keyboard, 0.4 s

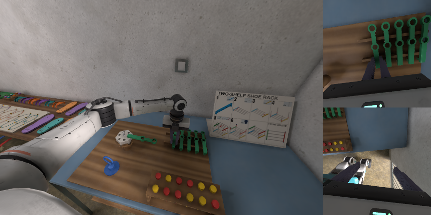R 393 232 -16, 0 100 0, 90 0 -44, 128. L 71 501 409, 0 100 0, 98 0 -21, 17. Base. Camera 552, 0 55 84, 100 0 0

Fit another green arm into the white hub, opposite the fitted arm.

L> a11 r81 w1 q11 x17
